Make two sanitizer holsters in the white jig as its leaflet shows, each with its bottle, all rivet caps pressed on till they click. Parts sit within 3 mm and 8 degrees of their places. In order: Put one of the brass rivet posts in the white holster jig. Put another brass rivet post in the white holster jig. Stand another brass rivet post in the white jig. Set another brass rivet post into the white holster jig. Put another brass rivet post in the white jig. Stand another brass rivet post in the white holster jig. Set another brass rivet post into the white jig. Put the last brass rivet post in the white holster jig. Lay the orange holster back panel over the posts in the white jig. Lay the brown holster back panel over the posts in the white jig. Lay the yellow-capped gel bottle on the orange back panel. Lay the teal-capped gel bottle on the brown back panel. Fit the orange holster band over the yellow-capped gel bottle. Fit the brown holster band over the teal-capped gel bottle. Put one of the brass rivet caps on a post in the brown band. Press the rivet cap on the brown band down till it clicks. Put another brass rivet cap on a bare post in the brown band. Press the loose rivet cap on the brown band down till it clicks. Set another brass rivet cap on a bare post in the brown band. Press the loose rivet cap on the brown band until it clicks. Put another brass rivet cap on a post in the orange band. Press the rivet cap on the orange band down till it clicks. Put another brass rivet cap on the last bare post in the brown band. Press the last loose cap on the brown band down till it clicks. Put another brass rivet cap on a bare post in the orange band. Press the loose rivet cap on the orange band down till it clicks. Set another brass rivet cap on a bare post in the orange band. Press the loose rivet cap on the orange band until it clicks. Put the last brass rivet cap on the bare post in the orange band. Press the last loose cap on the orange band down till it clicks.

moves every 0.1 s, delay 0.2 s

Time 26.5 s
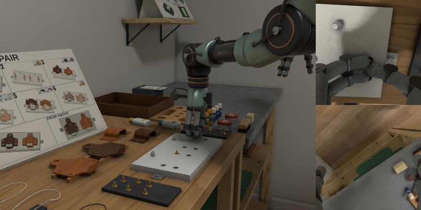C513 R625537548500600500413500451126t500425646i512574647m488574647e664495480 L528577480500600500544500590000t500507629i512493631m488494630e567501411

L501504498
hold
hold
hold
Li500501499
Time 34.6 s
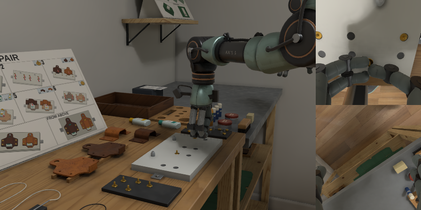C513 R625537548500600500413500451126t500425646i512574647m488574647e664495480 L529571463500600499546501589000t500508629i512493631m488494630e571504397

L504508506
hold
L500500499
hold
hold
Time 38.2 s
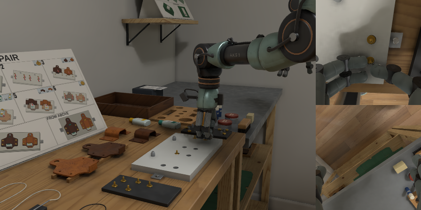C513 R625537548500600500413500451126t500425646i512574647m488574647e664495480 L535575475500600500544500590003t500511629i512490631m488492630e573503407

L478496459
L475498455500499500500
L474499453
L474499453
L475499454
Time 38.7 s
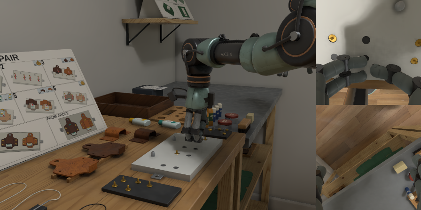C513 R625537548500600500413500451126t500425646i512574647m488574647e664495480 L524572456500600500543500590003t500511629i512490631m488491631e566504391

L475499454
L474499454
L474499453
L474499453
L475499454
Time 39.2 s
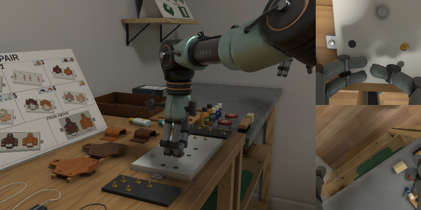C513 R625537548500600500413500451126t500425646i512574647m488574647e664495480 L512572434500600500543500590003t500511629i512490631m488491631e552498367

L477500458
L480501463
L486504473
L493507486
L499505494
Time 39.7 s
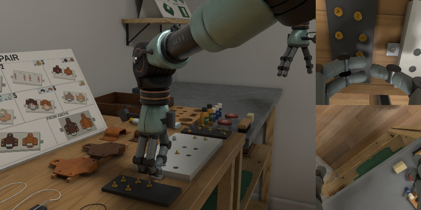C513 R625537548500600500413500451126t500425646i512574647m488574647e664495480 L498573409500600500543500590003t500511629i512490631m488491631e539484349

hold
hold
hold
hold
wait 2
L502498500
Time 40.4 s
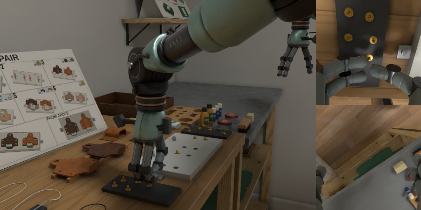C513 R625537548500600500413500451126t500425646i512574647m488574647e664495480 L497575407500600500543500590003t500511629i512490631m488491631e539483348

hold
hold
L501500500
L501503500
L502506500
L502508500
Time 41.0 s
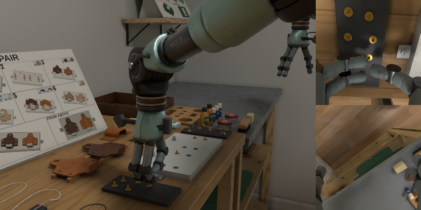C513 R625537548500600500413500451126t500425646i512574647m488574647e664495480 L497575407500600500543500590003t500511629i512490631m488491631e539483348

L501507500
L501506500
L501504500
L501502499
hold
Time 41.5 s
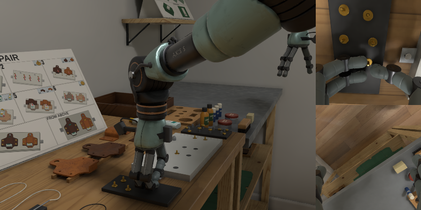C513 R625537548500600500413500451126t500425646i512574647m488574647e664495480 L497579407500600500543500590003t500511629i512490631m488491631e541486351

hold
Lt500498500i500502500m500503500
Lt500495500i500505500m500505500
hold
Lt500498500i500501500m500500499
Lt500501499m500500499
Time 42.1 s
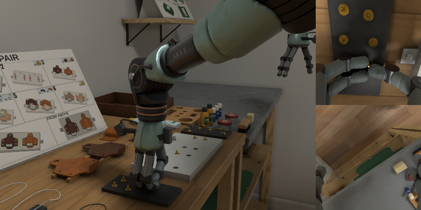C513 R625537548500600500413500451126t500425646i512574647m488574647e664495480 L497580407500600500543500590000t500508629i512493630m488494631e541486351

hold
L501499500
L501497500t500499500i500501500m500501500
L501495500
L502489500
L502482501
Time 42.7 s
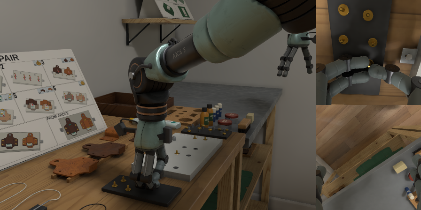C513 R625537548500600500413500451126t500425646i512574647m488574647e664495480 L497579407500600500543500590000t500509629i512493630m488495630e541486351

L506480512
L512484524
L518490538
L521495547
L523498551
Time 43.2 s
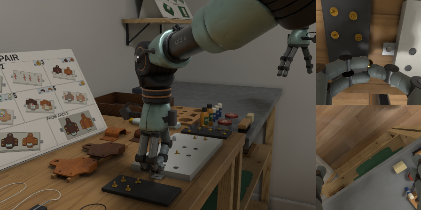C513 R625537548500600500413500451126t500425646i512574647m488574647e664495480 L500572414500600500543500590000t500508629i512493631m488495630e540485350

L523499551i500501499
L523499550
L524499551
L522500547
L520501543
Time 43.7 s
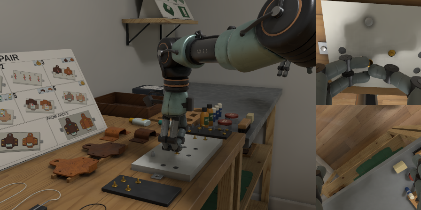C513 R625537548500600500413500451126t500425646i512574647m488574647e664495480 L512571442500600500543500590000t500508629i512493630m488495630e552499373

L515504532
L509508518
L504507506
L501503500
hold
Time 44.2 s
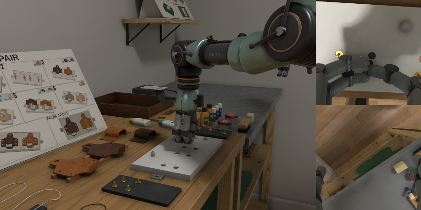C513 R625537548500600500413500451126t500425646i512574647m488574647e664495480 L520574459500600499543501590000t500508629i512493630m488495630e561503392

hold
hold
hold
hold
L500499499
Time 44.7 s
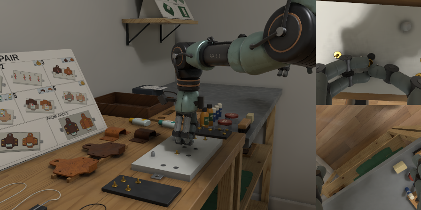C513 R625537548500600500413500451126t500425646i512574647m488574647e664495480 L519575459500600500543500590000t500508629i512493630m488495630e561503393

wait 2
L499502502
L499505504
L500505503
L501504501
L501503500
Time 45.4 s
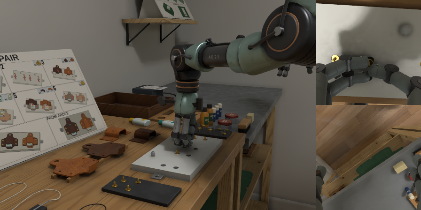C513 R625537548500600500413500451126t500425646i512574647m488574647e664495480 L519576460500600500543500590000t500508629i512493630m488495630e561503394

L501503499
L501502499
hold
hold
Li500501500
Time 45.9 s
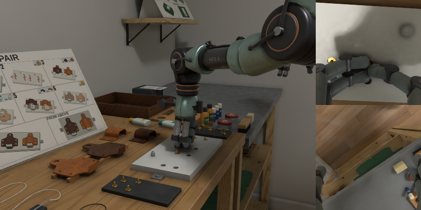C513 R625537548500600500413500451126t500425646i512574647m488574647e664495480 L519578461500600500543500590000t500508629i512493630m488495630e561503395

hold
hold
L500499499t500501500i500499500m500499500
L500498499t500503500i500498500m500497500
L501496499t500504500i500496500m500496500
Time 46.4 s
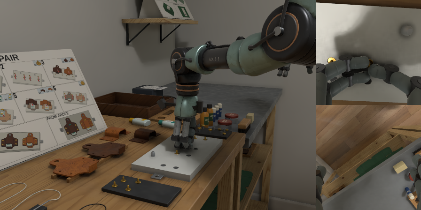C513 R625537548500600500413500451126t500425646i512574647m488574647e664495480 L519578461500600500543500590000t500508629i512493630m488495630e561503395

L502490500500501500500t500505500i500495500m500495500
L503486501500502500500t500508500i500491500m500490500
L508487507500509500500
L514490514500517500500i500495501m500493501
L519493520500527500500
